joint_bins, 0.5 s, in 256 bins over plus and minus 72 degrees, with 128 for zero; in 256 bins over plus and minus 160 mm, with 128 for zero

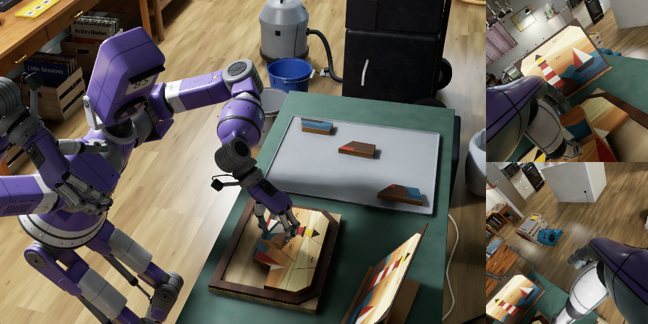R joints 70 123 17 88 117 -96 96, 326 -422 503, 62 53 -57, 40 -85 -35, 96, tips 15 -12 123, 21 106 124, 4 106 125, -13 107 122. L joints 141 14 -103 101 61 -65 84, 555 -97 121, 14 -8 -99, -95 26 -16, 49, tips 15 -14 124, 24 -78 125, 6 -78 125, -10 -43 56. Torso joints 351. Base. Camera 845 -1161 1151, -26 76 -59, 95 30 -4

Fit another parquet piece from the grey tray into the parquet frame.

128 128 128 128 128 128 128 255 128 128 128 128 128 128 128 128 128 128 128 128 120 100 132 111 136 102 148 90 128 128 128 128 128 128 128 128 128 128 128 128 127 128 128 128
